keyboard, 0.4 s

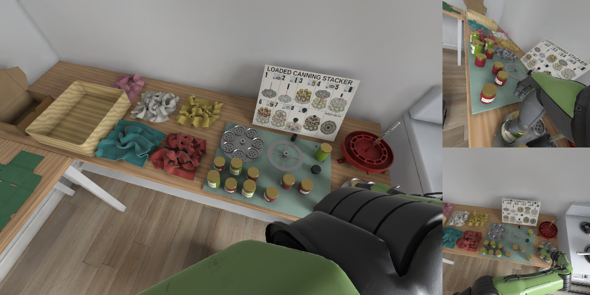R 509 725 228, -16 99 1, -51 -9 86, 59, tips 15 10 124, 24 84 126, 7 84 125, -10 40 66. Base. Head -25 57. Camera 853, 0 84 54, 100 0 0

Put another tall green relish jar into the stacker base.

> a81 f15 w43 i7 q6 l1
